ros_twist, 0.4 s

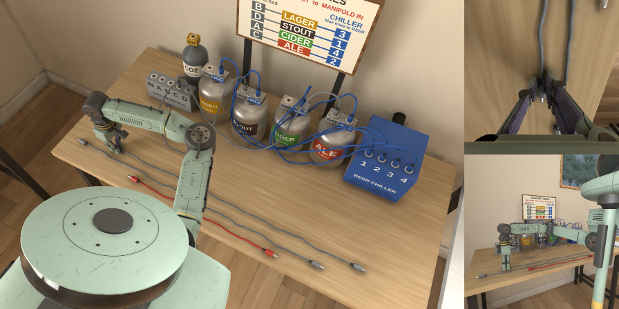R 522 469 801, 0 0 -100, -100 0 0, 15. Base. Camera 65 -249 1950, 47 23 -85, 46 -89 1

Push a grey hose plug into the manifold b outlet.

twist: {linear: {x: 0.046, y: -0.017, z: 0.144}, angular: {x: 0.00, y: -0.24, z: 1.11}}
gripper: {position: 0.000}
cmd_vel: {linear: {x: 0.000, y: 0.000}, angular: {z: 0.000}}
